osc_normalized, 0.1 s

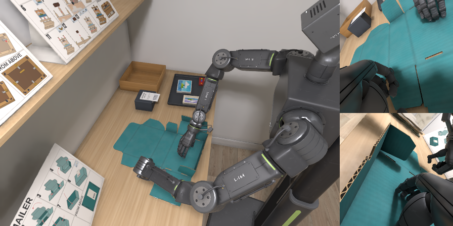R 425 -14 814, 1 2 -100, 24 97 2, 74, tips 13 -4 105, 18 83 105, 3 83 105, -11 83 102, -23 82 89. L 549 187 824, -3 6 -100, -42 90 7, 12, tips 13 -12 90, 17 -38 78, 5 -37 63, -8 -34 56, -18 -33 50. Base. Camera 252 688 1763, 27 -68 -69, -93 -38 1

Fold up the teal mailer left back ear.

[0.000, 0.000, 0.000, 0.000, 0.000, 0.000, -0.95, 0.000, 0.000, 0.000, 0.000, 0.000, 0.000, 0.000, 0.000, 0.000, 0.000, 0.000, 0.000, 0.000, 0.000, 0.000, 0.000, 0.000, 0.000, 0.000, 0.000, 0.000, 0.74, 0.000, 0.000, 0.000, 0.002, 0.005, -0.014, 0.000, 0.000, 0.000, 0.000, 0.000, 0.000, 0.000, 0.000, 0.000, 0.000, 0.000, 0.000]
